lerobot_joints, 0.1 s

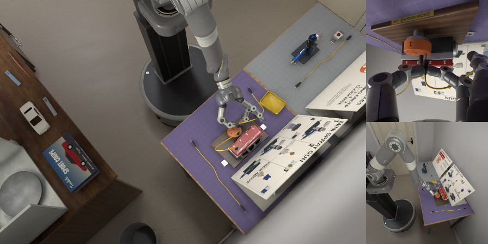R joints 14 42 14 135 32 -64 -84, 639 -53 100, 82 -18 -55, 22 98 1, 3, tips 0 -17 159, 30 93 177, 0 10 161, -30 93 177. Torso joints 841. Base. Camera 903 -377 1388, -30 10 -95, 56 82 -9
{"j1.pos": 14.4, "j2.pos": 42.1, "j3.pos": 14.0, "j4.pos": 134.7, "j5.pos": 32.3, "j6.pos": -64.0, "j7.pos": -84.0, "grip.pos": 2, "thumb_x.pos": 0.0, "thumb_y.pos": -17.1, "thumb_z.pos": 158.7, "index_x.pos": 30.3, "index_y.pos": 93.1, "index_z.pos": 176.6, "middle_x.pos": 0.0, "middle_y.pos": 9.6, "middle_z.pos": 161.3, "ring_x.pos": -30.3, "ring_y.pos": 93.3, "ring_z.pos": 177.3, "t1.pos": 841.1, "forward.pos": 0.0, "left.pos": 0.0, "turn_left.pos": 0.0}

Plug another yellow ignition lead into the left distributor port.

{"j1.pos": 14.2, "j2.pos": 43.3, "j3.pos": 13.8, "j4.pos": 134.3, "j5.pos": 32.3, "j6.pos": -65.0, "j7.pos": -83.6, "grip.pos": 0, "thumb_x.pos": 0.0, "thumb_y.pos": -8.0, "thumb_z.pos": 153.5, "index_x.pos": 30.3, "index_y.pos": 92.9, "index_z.pos": 176.7, "middle_x.pos": 0.0, "middle_y.pos": -4.3, "middle_z.pos": 152.3, "ring_x.pos": -30.3, "ring_y.pos": 93.1, "ring_z.pos": 177.5, "t1.pos": 841.1, "forward.pos": 0.0, "left.pos": 0.0, "turn_left.pos": 0.0}
